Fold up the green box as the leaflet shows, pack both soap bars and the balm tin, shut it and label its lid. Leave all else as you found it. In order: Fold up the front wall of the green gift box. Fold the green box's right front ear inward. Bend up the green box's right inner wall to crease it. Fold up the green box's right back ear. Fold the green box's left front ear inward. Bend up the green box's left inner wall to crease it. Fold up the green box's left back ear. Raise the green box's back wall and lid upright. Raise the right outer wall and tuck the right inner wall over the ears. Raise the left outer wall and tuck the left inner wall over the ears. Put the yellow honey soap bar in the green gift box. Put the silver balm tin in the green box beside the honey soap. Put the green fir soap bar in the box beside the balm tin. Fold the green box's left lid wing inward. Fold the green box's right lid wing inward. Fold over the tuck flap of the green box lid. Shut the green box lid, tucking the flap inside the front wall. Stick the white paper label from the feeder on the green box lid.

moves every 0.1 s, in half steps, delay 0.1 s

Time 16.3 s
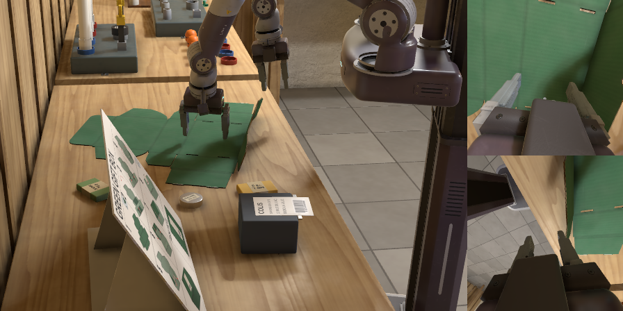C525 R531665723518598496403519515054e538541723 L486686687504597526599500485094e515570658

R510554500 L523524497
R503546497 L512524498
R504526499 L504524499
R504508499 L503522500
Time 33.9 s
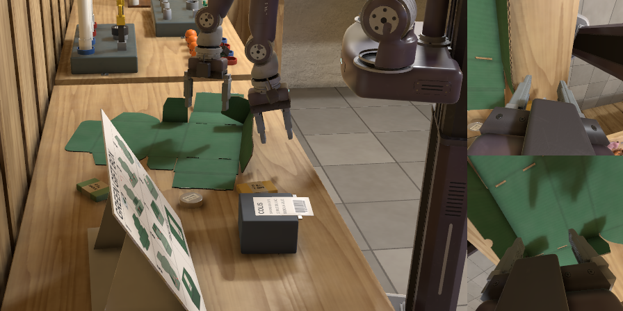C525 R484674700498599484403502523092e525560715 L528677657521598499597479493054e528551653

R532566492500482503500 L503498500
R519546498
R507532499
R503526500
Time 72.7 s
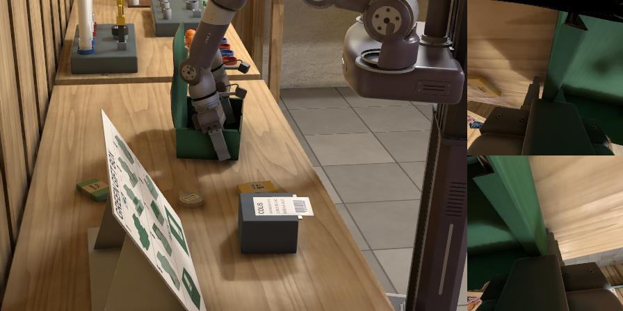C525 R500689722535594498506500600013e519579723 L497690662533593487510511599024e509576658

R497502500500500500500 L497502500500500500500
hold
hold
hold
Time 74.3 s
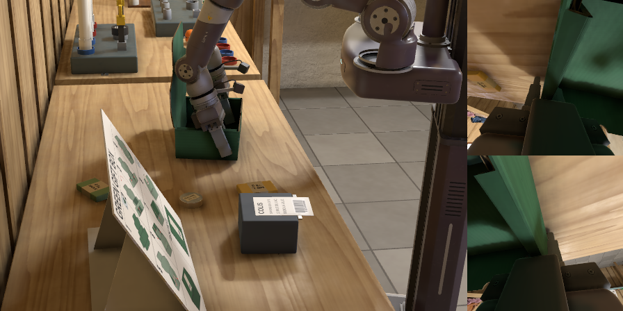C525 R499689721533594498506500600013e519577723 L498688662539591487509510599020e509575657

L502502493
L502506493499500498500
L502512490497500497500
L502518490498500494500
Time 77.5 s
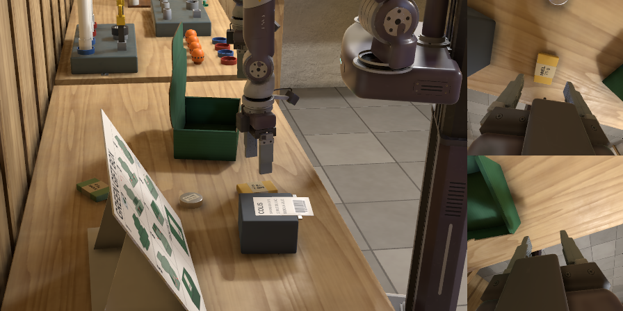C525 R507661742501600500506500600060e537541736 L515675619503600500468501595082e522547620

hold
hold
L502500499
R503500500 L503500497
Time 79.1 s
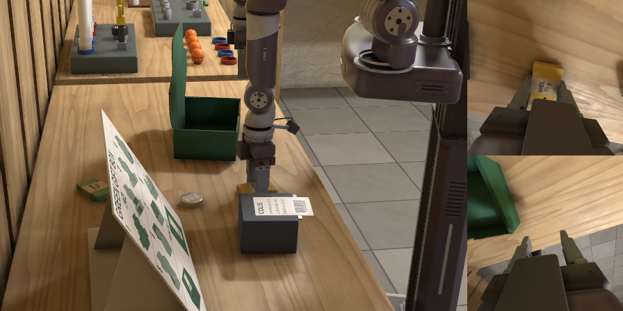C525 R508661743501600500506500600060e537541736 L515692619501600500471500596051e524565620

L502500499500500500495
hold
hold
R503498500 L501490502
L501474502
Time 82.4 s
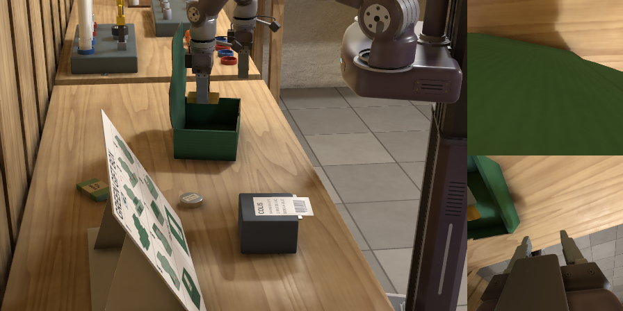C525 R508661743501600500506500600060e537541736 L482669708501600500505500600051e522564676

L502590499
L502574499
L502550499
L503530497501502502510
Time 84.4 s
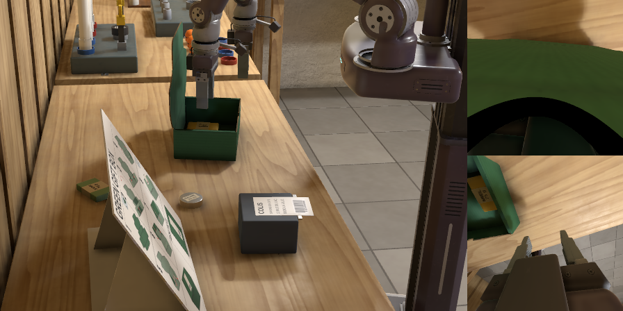C525 R508661743501600500506500600060e538541736 L484664685500600500517500598069e521551664

L509500374499516498500
L503500377499518498500
L493500377497518500500
L484498376497516500505
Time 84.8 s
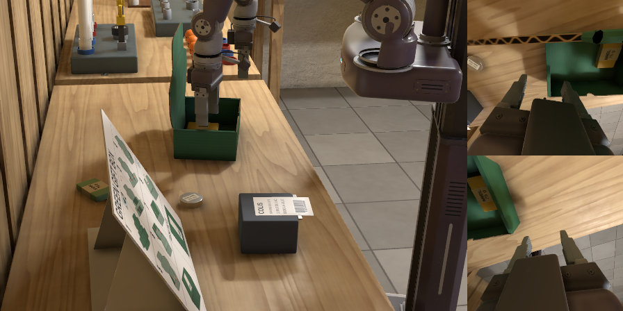C525 R508661743501600500506500600060e538541736 L485664658500600501530499595072e519546648

L480498377498516501500
L479500376498516501503
L479500376499518498500
L480508380499518498500
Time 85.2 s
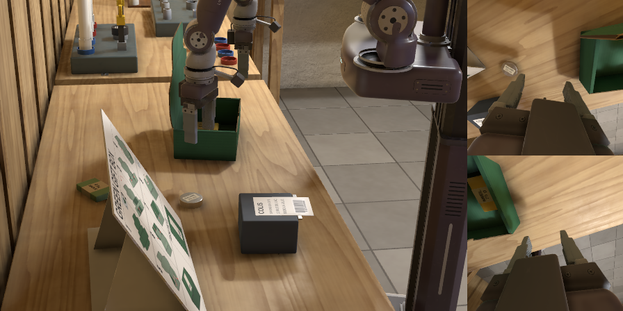C525 R508661743501600500506500600060e538541736 L481664631500600501542500591080e517546630

L481540394498514501500
L485566415498510501500
L491550451
L499518483497502503500
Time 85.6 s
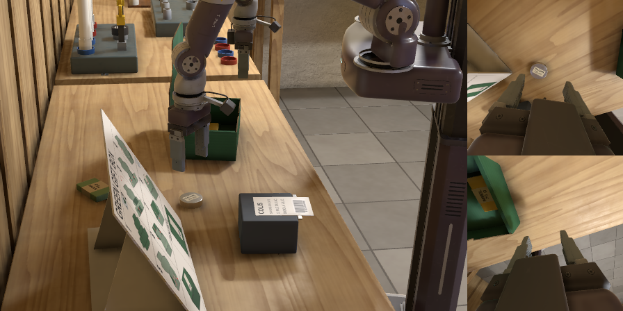C525 R508661743501600500506500600060e538541736 L477674607501600501552498585080e512557614

hold
hold
hold
hold
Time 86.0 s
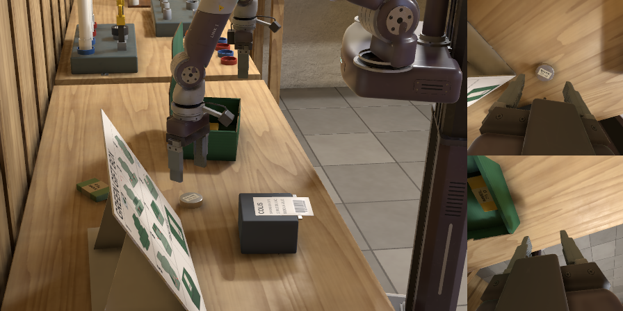C525 R508661743501600500506500600060e538541736 L476674606500600500552500585080e512557614

L505544496500500500495
L509584495500498500491
L507578497
L503552497500500500500
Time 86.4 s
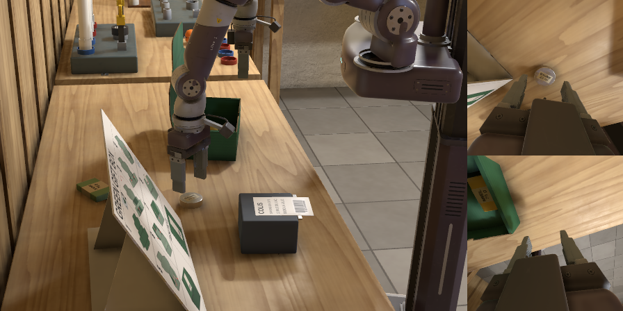C525 R508661743501600500506500600060e538541736 L477684606500600500552500585071e510564613

L503530500
L504514502498500501477
hold
L503500500500500500496
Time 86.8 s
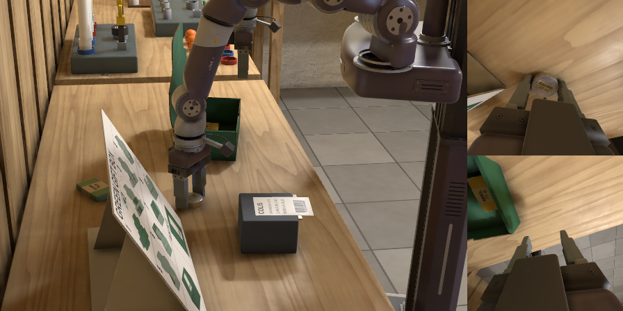C525 R508661743501600500506500600060e538541736 L477692605500600500552500585050e508571613

hold
hold
hold
R503498500 L502498499
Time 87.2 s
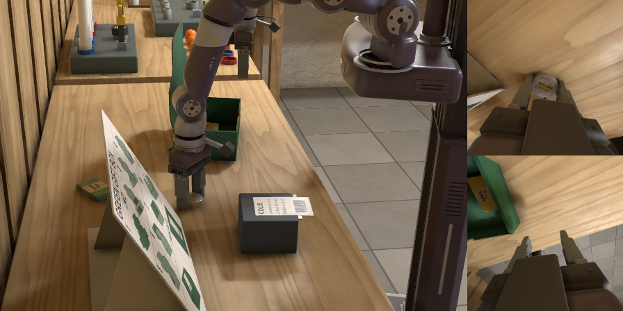C525 R508661743501600500506500600060e538541736 L478692605501600500552500585050e508572612

L502488499
L503474500
L501452502
L504432505
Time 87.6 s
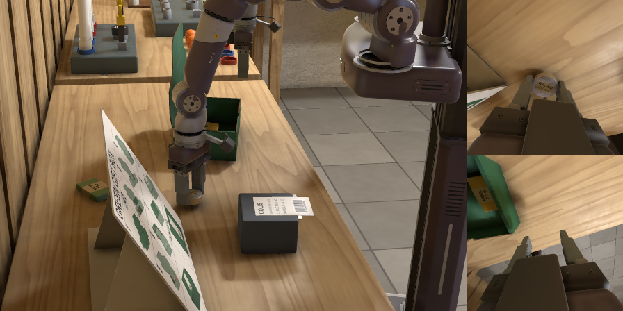C525 R508661743501600500506500600060e538541736 L477687605500600500552500585050e509567613

L504410517500506500500
L508398535500512500500
L511410555502520499500
L514434574500526497500
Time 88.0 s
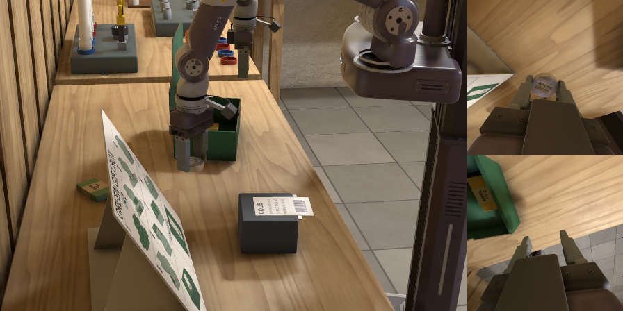C525 R508661743501600500506500600060e538541736 L479667612500600500559501581050e515550619

L516464595500532497500
L518488611502538499500
L521498617503542500500
L522500619503544500500
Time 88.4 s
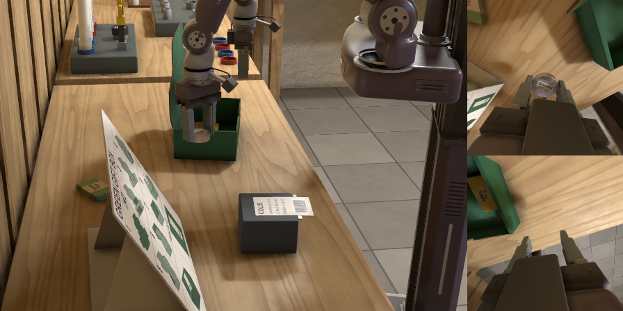C525 R508661743501600500506500600060e538541736 L482663632500600499576500565050e518545629

L519498619503542500500
L522500619502542499500
L522500619502542499500
L520500620502542499500
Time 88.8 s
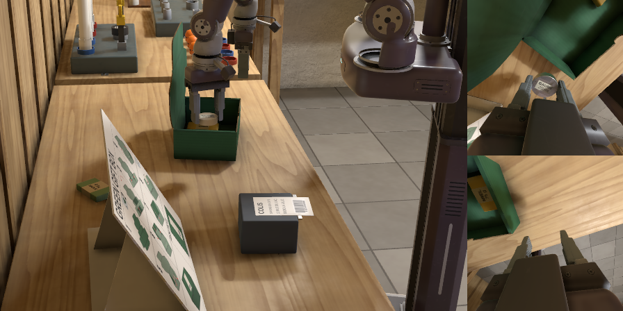C525 R508661743501600500506500600060e538541736 L486663661500600499594500534050e521545650

L519500619503542500500
L519502616503542500500
L520520610503540500500
L517536594503534500500
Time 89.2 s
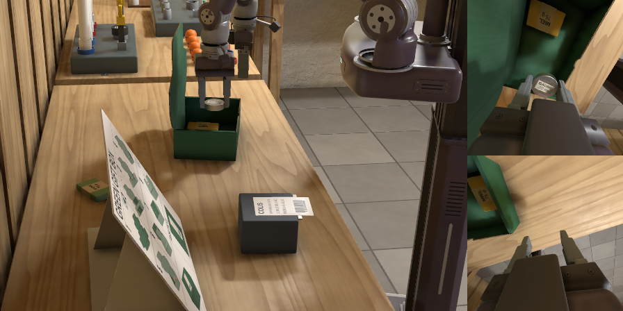C525 R508661743501600500506500600060e538541736 L490665686500600499600500503050e524549665

L511526555503520500500
L505508519
hold
L502498499500500500500
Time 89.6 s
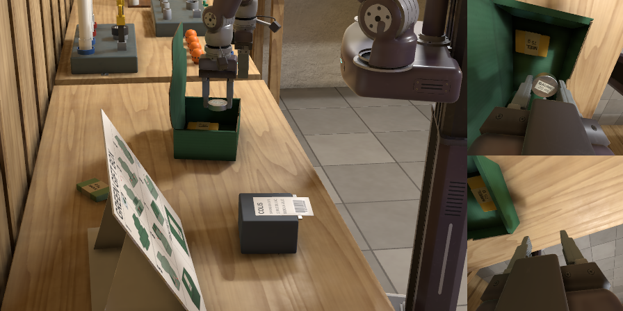C525 R508661743501600500506500600060e538541736 L491668693500600500600500494050e525553670

hold
hold
L502548499
L500592497
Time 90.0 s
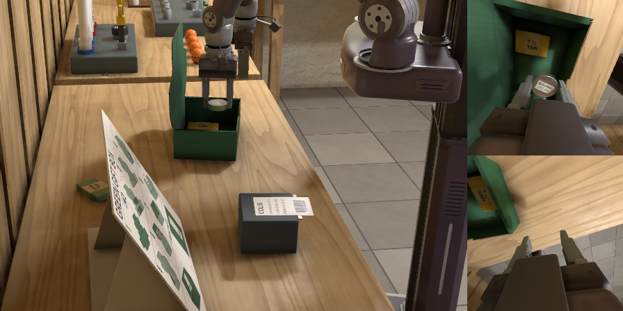C525 R508661743501600500506500600060e538541736 L492672693501600500600499494050e523557671

L500594497
L502576499
L503552497
L503530497501500502510
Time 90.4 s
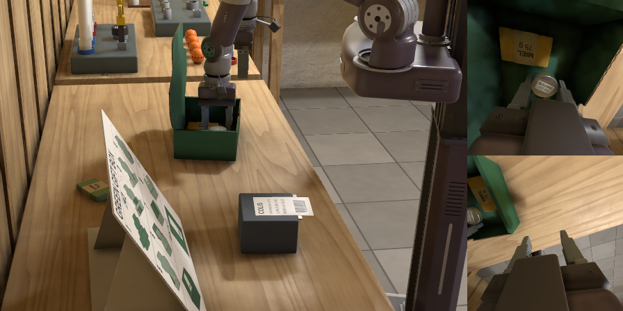C525 R508661743501600500506500600060e538541736 L491689693501600499600499494050e520569673

L502512499
L502502499
hold
L502496499
L502482499
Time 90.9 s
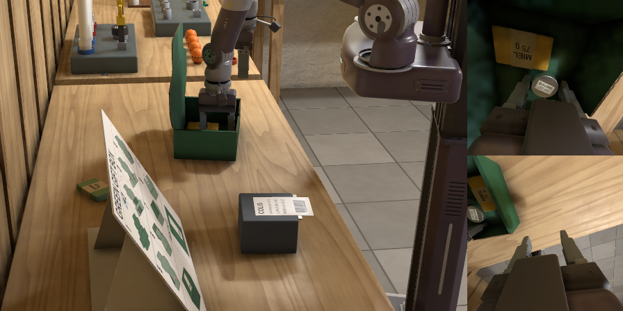C525 R508661743501600500506500600060e538541736 L491691693500600500600500494060e519572674

L502462499
L502428499
L503402497
L503404497
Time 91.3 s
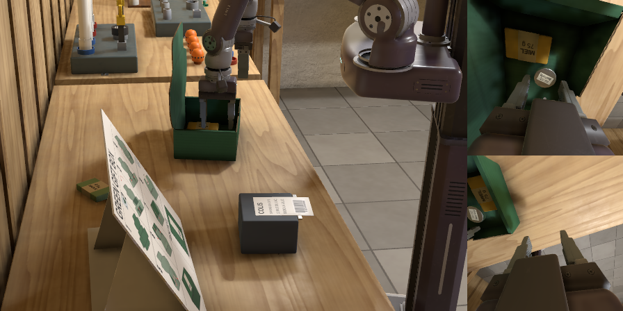C525 R508661743501600500506500600060e538541736 L491680693500600500600500494060e521565673

L501422492499498498503
L495448455500490500500
L487470418501482502503
L485486396503476500500
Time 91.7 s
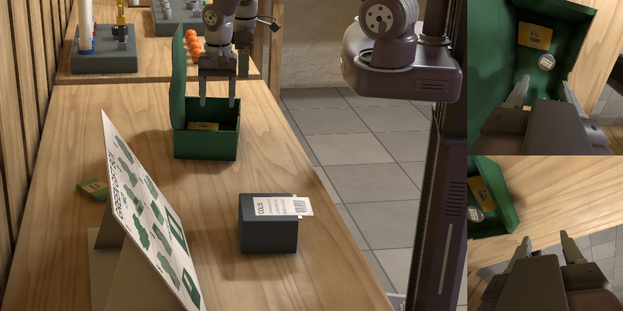C525 R508661743501600500506500600060e538541736 L490665684499600501600501501065e524549664

L486496388503472500503
L486500385503472500500
L486498385502472499503
L486498385500474500500
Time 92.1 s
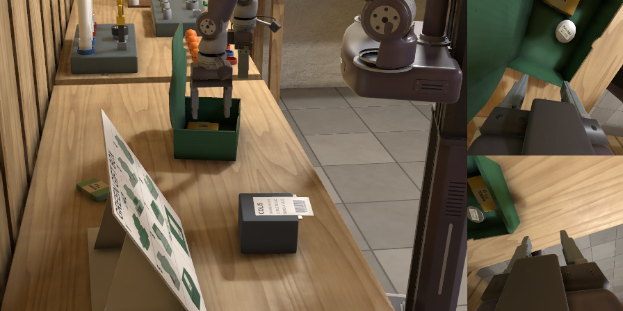C525 R508661743501600500506500600060e538541736 L487664662499600503598500520071e521546652

L480498387501474502503
L456500402501472502500
L429500419501472502503
L414500429501472502500
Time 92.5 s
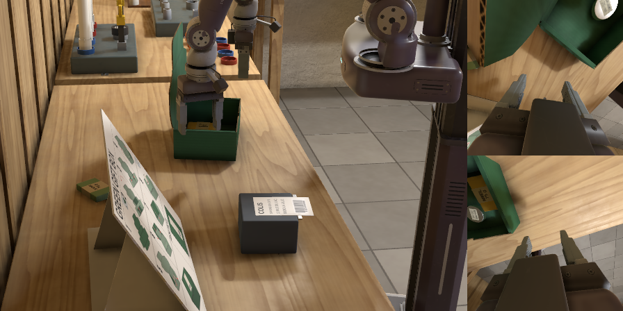C525 R508661743501600500506500600060e538541736 L479664640498600505592500539077e518546636

L406500432501472502503
L404502433500472503500
L409510435500474503500
L421540443501476502500
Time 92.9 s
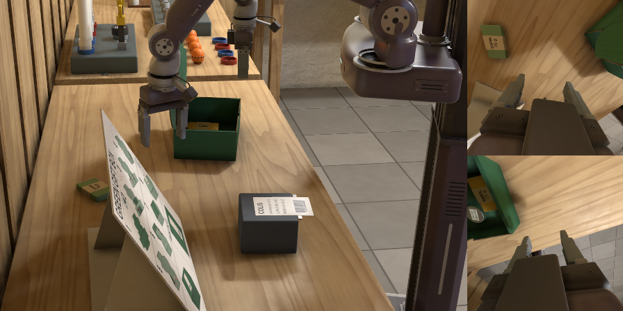C525 R508661743501600500506500600060e538541736 L458665625496600506582500557080e511556626

L437564454501480504500
L463546473
L488516492500496503503
hold
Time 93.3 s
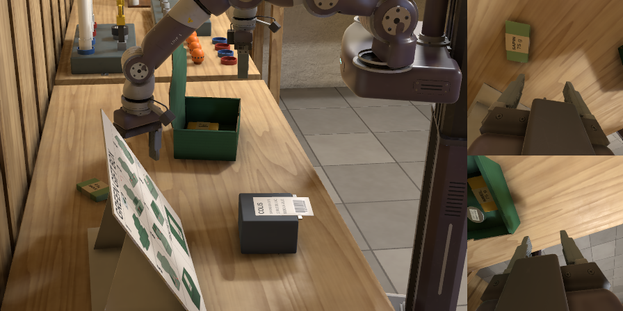C525 R507661742501600500506500600060e538541736 L447674617495600507575500566081e505574620

hold
hold
hold
B501500500
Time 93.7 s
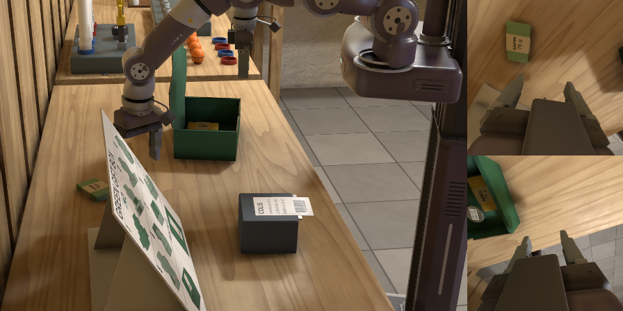C525 R508661743501600500506500600060e538541736 L447675617494600506575500566083e505574620

B508502500
B521504500
B534507500
B542508501
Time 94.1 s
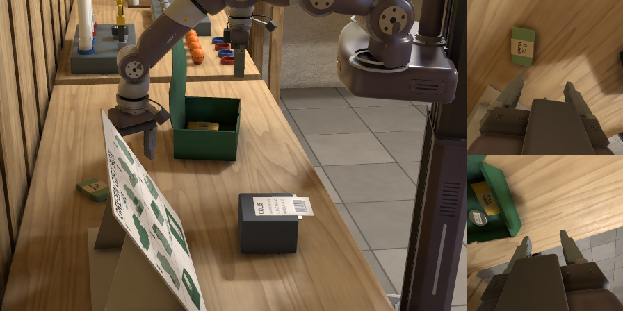C525 R503661743500600500506500600060e533541736 L442674617494600506575501566083e501574620

B542508501
B535507500
B522505500
hold
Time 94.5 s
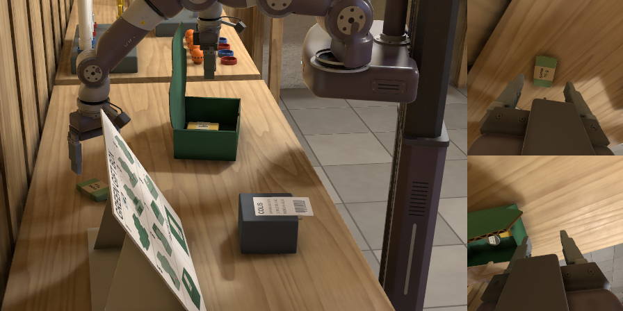C525 R483662742501600500506500600060e516541735 L423676616495600506575500566083e483574619

hold
hold
hold
hold
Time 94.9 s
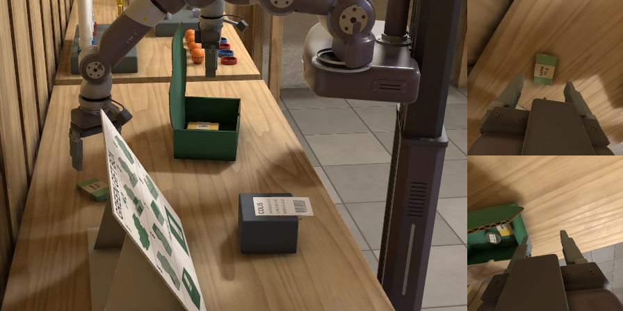C525 R485661742500600500506500600060e514541735 L424674616494600506575500566083e482574619

hold
hold
hold
hold
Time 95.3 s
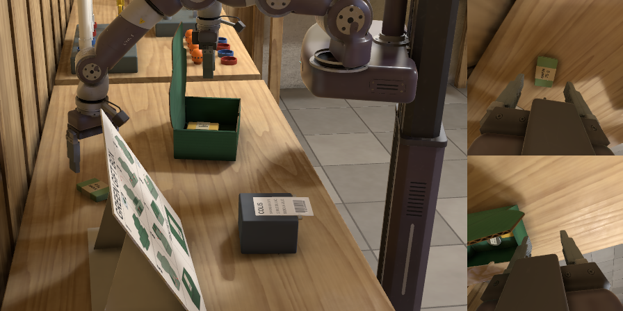C525 R484661741501600500506500600060e514541735 L423675616494600506575500566083e481574619

hold
L501544502499500498493
L501582502497498497489
L501576502
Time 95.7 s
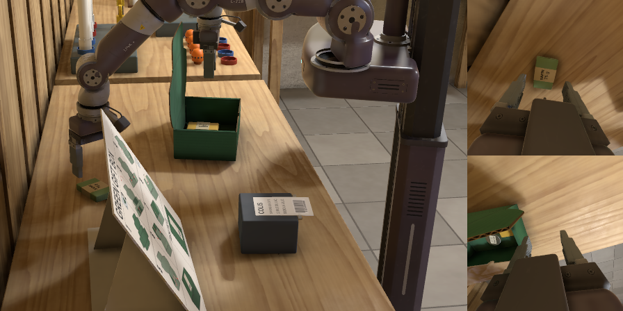C525 R484661742501600500506500600060e514541735 L424681616496600506575499567072e481577619

L501550502
L504528502
L503514500
hold
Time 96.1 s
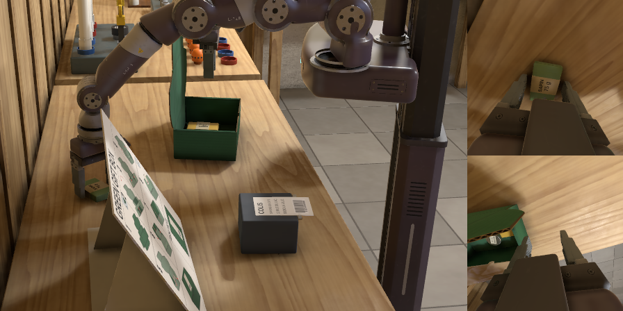C525 R484661741501600500506500600060e514541735 L424691617496600505574499567072e480589620

hold
L503498500
L503498500500500500476
hold
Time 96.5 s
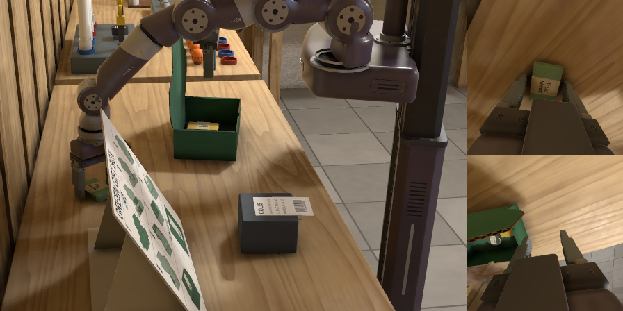C525 R484661741501600500506500600060e514541735 L424692616496600505574500567057e480590620

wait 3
L503498500500500500495
L503492500
L503480500
L501462502
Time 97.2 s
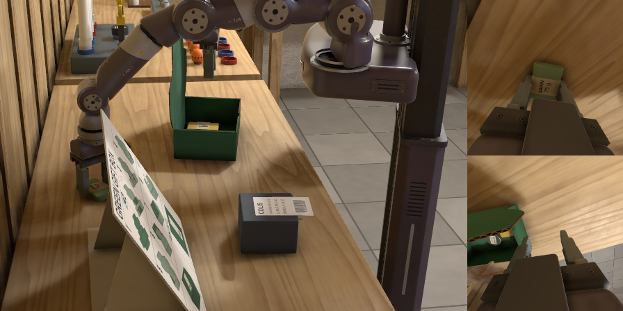C525 R484661742501600500506500600060e514541735 L424692616496600505574499567051e480590620

L504442502
L509422505
L523404512500496500500
L543410524500490500500
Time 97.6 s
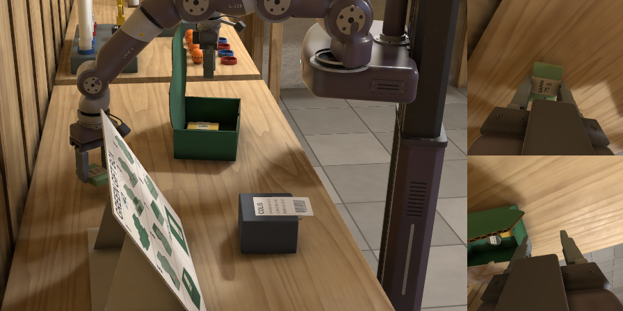C525 R484661741501600500506500600060e514541735 L424680617495600505574500567051e481578620

L566436537500486500500
L582462547500482497500
L593478554500478497500
L575488542502482499500
